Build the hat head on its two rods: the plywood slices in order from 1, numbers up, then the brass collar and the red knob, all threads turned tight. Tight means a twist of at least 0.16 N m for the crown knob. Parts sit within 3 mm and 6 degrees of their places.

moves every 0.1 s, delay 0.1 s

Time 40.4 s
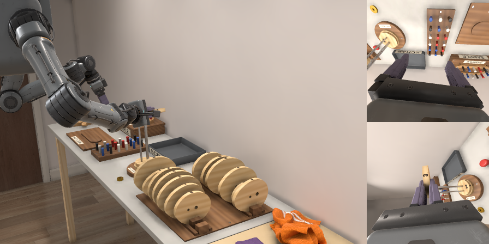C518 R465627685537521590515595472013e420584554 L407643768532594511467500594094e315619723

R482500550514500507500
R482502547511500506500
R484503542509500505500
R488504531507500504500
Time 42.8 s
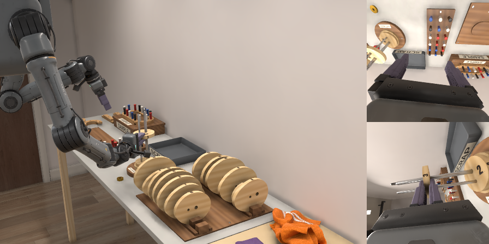C518 R451667717535499594501600501013e407617596 L407643768532594511467500594094e315619723

R500539500
R500528500499500500540
R501516500499500501540
R501507500499500501540
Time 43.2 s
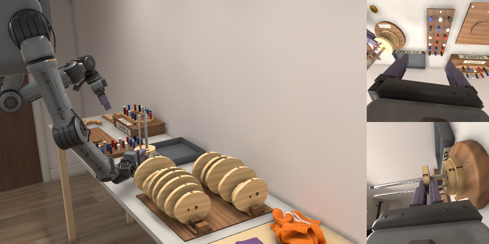C518 R451683717535499594501600501013e404620610 L407643768532594511467500594094e315619723

R500502500500500500540
R500501500500500500528
hold
hold
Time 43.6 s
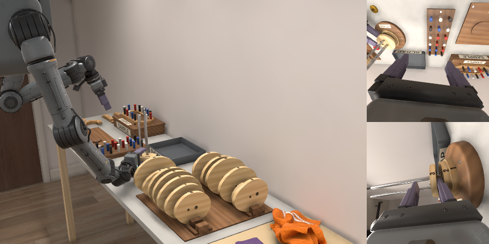C518 R451685718535500594500600500053e403621612 L407643768532594511467500594094e315619723

hold
hold
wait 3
R495500496
R489500492
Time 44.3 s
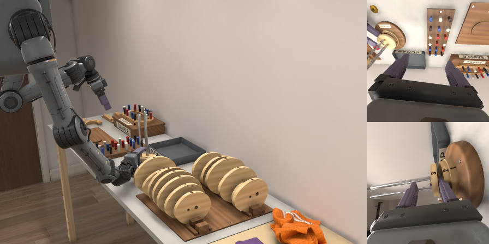C518 R451685717535500594500600500054e403620612 L407643768532594511467500594094e315619723

R482500488
R478499486500500500470
R481497486498500499500
R488493489496500497500
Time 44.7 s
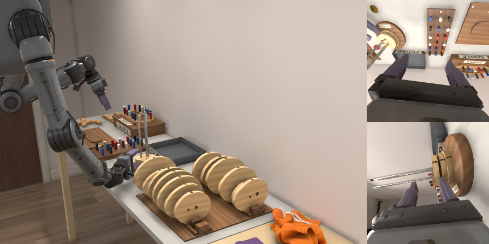C518 R444685712536500593500600499054e400621604 L407643768532594511467500594094e315619723

R500486494493500496500
R508479496489499494500
R514474496486499493500
R515472495485500492500
